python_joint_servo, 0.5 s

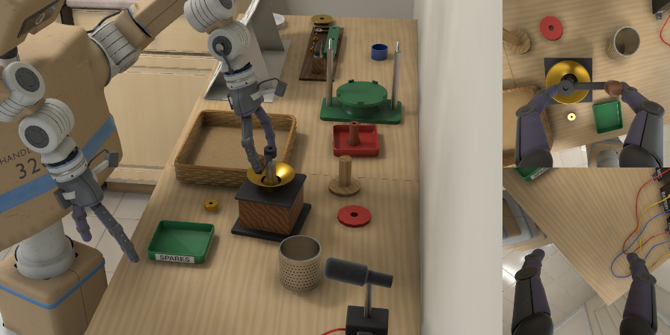R joints 150 22 -120 127 -50 23 -150, 349 -150 200, 27 11 -96, 94 -26 24, 126, tips 0 -74 146, 0 74 147. L joints 138 35 -118 116 -67 16 -85, 423 242 190, 33 -5 -94, 24 -96 13, 90, tips 0 56 146, 0 -50 147. Torso joints 500. Base. Camera 1130 -925 1025, -45 71 -54, 86 52 -3
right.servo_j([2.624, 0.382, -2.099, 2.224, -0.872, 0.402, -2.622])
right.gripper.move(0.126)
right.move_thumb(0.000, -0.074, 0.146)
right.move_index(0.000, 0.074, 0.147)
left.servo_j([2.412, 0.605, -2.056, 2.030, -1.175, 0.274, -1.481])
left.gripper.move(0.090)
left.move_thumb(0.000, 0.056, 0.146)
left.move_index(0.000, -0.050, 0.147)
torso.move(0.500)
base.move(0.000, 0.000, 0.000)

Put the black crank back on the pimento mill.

left.servo_j([2.371, 0.609, -2.064, 2.054, -1.156, 0.220, -1.463])
left.gripper.move(0.076)
left.move_thumb(0.000, 0.051, 0.147)
left.move_index(0.000, -0.042, 0.147)
